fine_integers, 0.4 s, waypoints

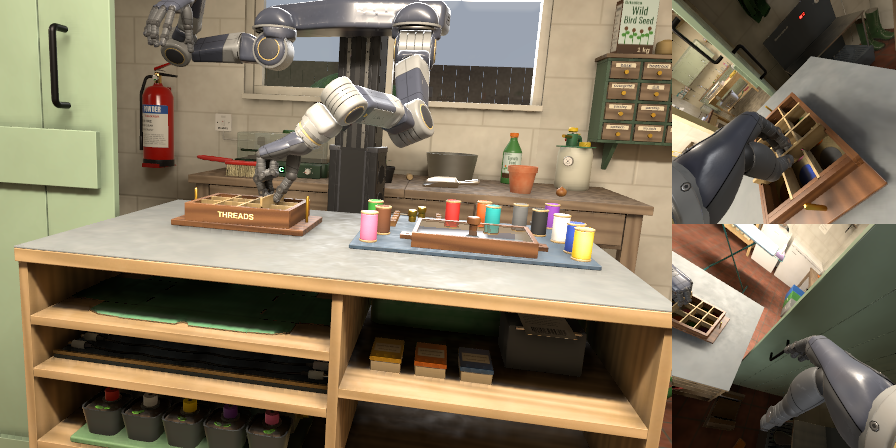R 404 -310 1280, 0 0 -100, 100 0 0, 96, tips 15 -12 123, 21 106 124, 4 106 125, -13 107 122, -28 104 102. L 600 68 962, 4 -14 -99, -2 99 -15, 0, tips 15 -39 123, 23 -53 125, 6 -51 124, -10 -43 56, -22 -42 51. Base. Camera 1576 575 1115, -92 -35 -18, -36 93 5
40438,-31037,127962,-22206,-22201,-6,9600,1496,-1206,12306,2111,10567,12423,396,10634,12532,-1254,10670,12162,-2813,10437,10222,59980,6824,96248,-430,30939,-2259,0,1538,-3943,12337,2286,-5299,12537,624,-5096,12429,-1037,-4278,5553,-2215,-4231,5073,0,0,0

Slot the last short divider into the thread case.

40480,-31087,127935,-22203,-22196,16,9600,1492,-1200,12307,2112,10562,12425,393,10631,12533,-1256,10666,12164,-2815,10434,10224,59916,7130,96128,-390,30940,-2282,52,973,-7068,10633,1927,-3513,11660,476,-3506,11449,-1071,-4227,5607,-2175,-4228,5075,19,13,1
